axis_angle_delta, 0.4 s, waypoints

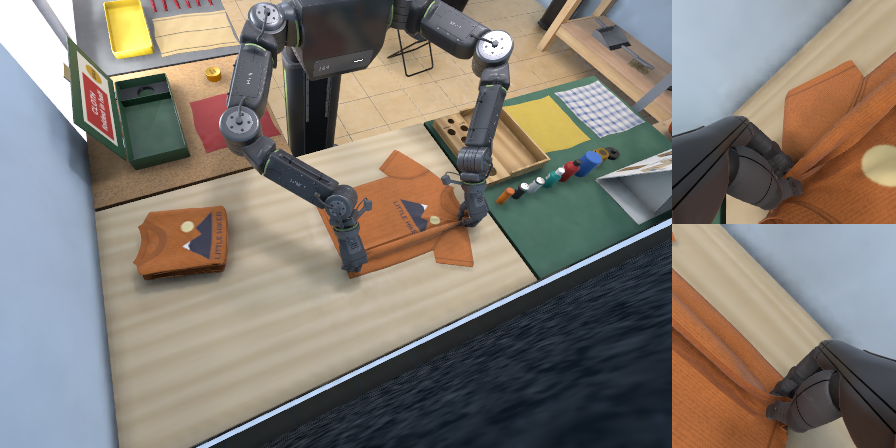R 667 -194 14, 1 0 -100, 100 1 1, 0, tips 13 29 105, 18 41 105, 4 42 106, -10 39 103, -23 40 92. L 671 172 13, 0 -1 -100, -100 -1 0, 1, tips 13 -29 105, 18 -43 106, 6 -42 105, -11 -38 103, -23 -40 92. Base. Camera 907 -431 819, -40 26 -88, 41 91 8

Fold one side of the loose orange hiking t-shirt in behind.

right position: 0.2 0.0 0.9; rotation: 0.43 -0.90 -0.02 0.4; gripper: 0.0; thumb: 0.5 3.5 -1.9; index: -0.3 -1.9 -1.1; middle: 0.0 -1.0 -0.6; ring: 0.0 0.0 0.0; little: 0.0 0.1 0.0
left position: 0.2 0.0 0.9; rotation: 0.39 -0.92 0.02 0.4; gripper: 0.0; thumb: 0.5 -3.5 -1.9; index: -0.3 1.9 -0.9; middle: -0.1 0.9 -0.5; ring: 0.0 0.0 0.0; little: 0.0 -0.1 0.0
base: 0.0 0.0 0.0
